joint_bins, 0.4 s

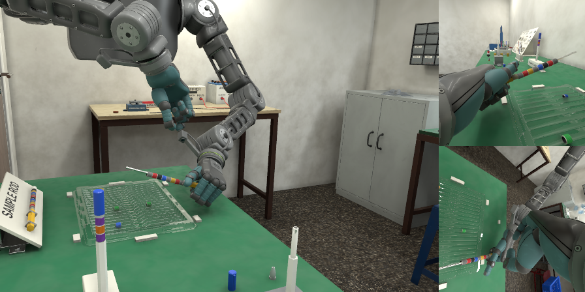R joints 93 23 -106 81 -56 58 73, 541 8 175, 37 18 -91, -78 59 -20, 12, tips 17 28 106, 17 66 107, 6 44 74, -10 40 66. L joints 22 26 -52 88 -4 -22 83, 580 15 15, 27 -62 -74, -95 -7 -29, 0, tips 64 -96 80, 23 -47 56, 5 -45 53, -12 -43 47. Torso joints 388. Base. Camera 1255 -224 328, -88 40 -23, 41 91 3

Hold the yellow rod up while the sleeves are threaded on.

128 128 128 128 128 128 128 32 128 128 128 128 128 128 128 128 128 128 128 128 139 125 110 128 82 76 99 0 128 128 128 128 128 128 128 128 128 128 128 128 128 128 128 128
